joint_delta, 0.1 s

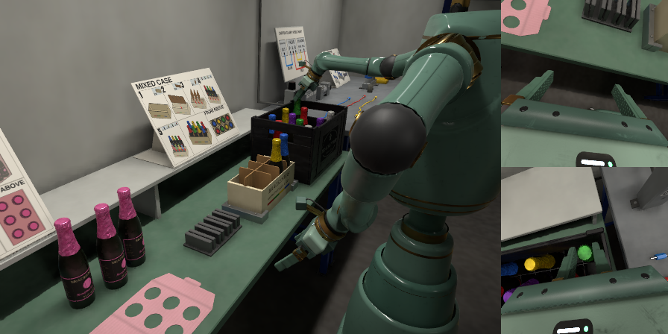R joints 62 53 -50 62 84 -70 -156, 634 -499 257, 54 -2 -84, -4 -100 0, 30. L joints 53 82 -122 127 -15 -58 -49, 280 368 84, 64 0 -77, 0 -100 0, 110. Torso joints 402. Base. Camera 41 994 610, 45 -79 -41, -87 -50 1

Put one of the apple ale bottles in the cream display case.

R552515510526533418535470 L500500500499499501501500
